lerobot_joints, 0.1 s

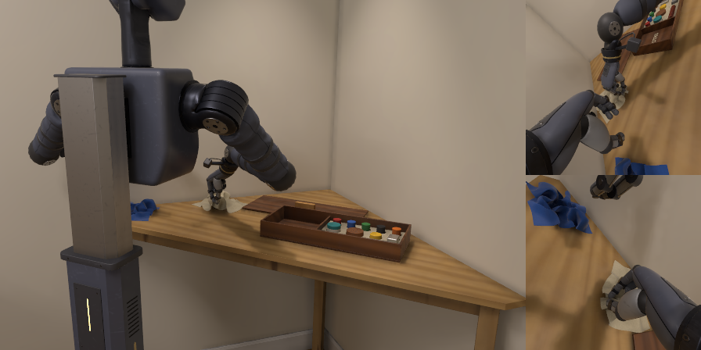R joints 48 12 -63 79 53 -58 -10, 547 64 51, 0 0 -100, 46 89 0, 0, tips 15 40 123, 17 55 124, 7 45 63, -10 43 56, -22 42 51. L joints 25 53 -28 126 61 -73 3, 447 193 171, 0 0 -100, -71 70 0, 34, tips 15 -22 124, 24 -72 125, 6 -72 125, -10 -40 66, -21 -39 60. Torso joints 747. Base. Camera -895 -743 550, 89 38 -24, 40 -92 1
{"right_j1.pos": 48.0, "right_j2.pos": 12.4, "right_j3.pos": -62.8, "right_j4.pos": 78.6, "right_j5.pos": 52.6, "right_j6.pos": -58.0, "right_j7.pos": -9.6, "right_grip.pos": 0, "right_thumb_x.pos": 14.6, "right_thumb_y.pos": 40.2, "right_thumb_z.pos": 122.7, "right_index_x.pos": 16.5, "right_index_y.pos": 54.8, "right_index_z.pos": 124.4, "right_middle_x.pos": 6.7, "right_middle_y.pos": 45.1, "right_middle_z.pos": 62.9, "right_ring_x.pos": -10.4, "right_ring_y.pos": 43.1, "right_ring_z.pos": 55.7, "right_little_x.pos": -22.0, "right_little_y.pos": 42.0, "right_little_z.pos": 50.7, "left_j1.pos": 24.9, "left_j2.pos": 53.0, "left_j3.pos": -27.9, "left_j4.pos": 125.7, "left_j5.pos": 61.3, "left_j6.pos": -73.3, "left_j7.pos": 3.2, "left_grip.pos": 36, "left_thumb_x.pos": 15.2, "left_thumb_y.pos": -22.3, "left_thumb_z.pos": 124.0, "left_index_x.pos": 23.6, "left_index_y.pos": -71.6, "left_index_z.pos": 125.2, "left_middle_x.pos": 6.2, "left_middle_y.pos": -71.7, "left_middle_z.pos": 125.3, "left_ring_x.pos": -9.7, "left_ring_y.pos": -40.1, "left_ring_z.pos": 66.1, "left_little_x.pos": -21.4, "left_little_y.pos": -38.8, "left_little_z.pos": 59.7, "t1.pos": 746.9, "forward.pos": 0.0, "left.pos": 0.0, "turn_left.pos": 0.0}

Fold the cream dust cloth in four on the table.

{"right_j1.pos": 47.8, "right_j2.pos": 12.9, "right_j3.pos": -62.8, "right_j4.pos": 79.5, "right_j5.pos": 52.4, "right_j6.pos": -58.2, "right_j7.pos": -9.3, "right_grip.pos": 0, "right_thumb_x.pos": 17.3, "right_thumb_y.pos": 56.9, "right_thumb_z.pos": 115.9, "right_index_x.pos": 19.4, "right_index_y.pos": 38.6, "right_index_z.pos": 116.9, "right_middle_x.pos": 6.7, "right_middle_y.pos": 45.1, "right_middle_z.pos": 62.8, "right_ring_x.pos": -10.6, "right_ring_y.pos": 43.4, "right_ring_z.pos": 55.6, "right_little_x.pos": -21.6, "right_little_y.pos": 41.9, "right_little_z.pos": 50.6, "left_j1.pos": 24.9, "left_j2.pos": 53.0, "left_j3.pos": -27.9, "left_j4.pos": 125.8, "left_j5.pos": 61.3, "left_j6.pos": -73.4, "left_j7.pos": 3.3, "left_grip.pos": 36, "left_thumb_x.pos": 15.3, "left_thumb_y.pos": -22.2, "left_thumb_z.pos": 123.9, "left_index_x.pos": 23.6, "left_index_y.pos": -71.7, "left_index_z.pos": 125.6, "left_middle_x.pos": 6.2, "left_middle_y.pos": -71.3, "left_middle_z.pos": 125.0, "left_ring_x.pos": -9.7, "left_ring_y.pos": -40.1, "left_ring_z.pos": 66.2, "left_little_x.pos": -21.2, "left_little_y.pos": -39.3, "left_little_z.pos": 59.2, "t1.pos": 746.9, "forward.pos": 0.0, "left.pos": 0.0, "turn_left.pos": 0.0}
